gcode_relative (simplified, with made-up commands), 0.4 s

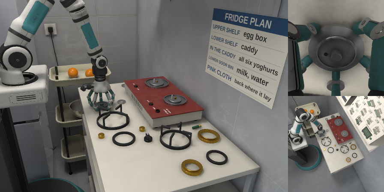R 424 90 16, 0 0 -100, 67 75 0, 94, tips 0 -55 147, 52 -17 147, 32 45 146, -32 44 147, -52 -17 147. Base. Camera 242 -1101 626, 31 85 -42, 94 -33 2

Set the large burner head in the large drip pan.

G91 G1 X13.0 Y2.3 Z64.8 A-0.2 B0.0 C-4.0 S77.8
M100 (thumb) 0.0 5.9 -1.9
M100 (index) -8.2 2.7 -2.5
M100 (middle) -4.9 -6.5 -2.4
M100 (ring) 4.8 -7.0 -2.5
M100 (little) 8.2 2.7 -2.5
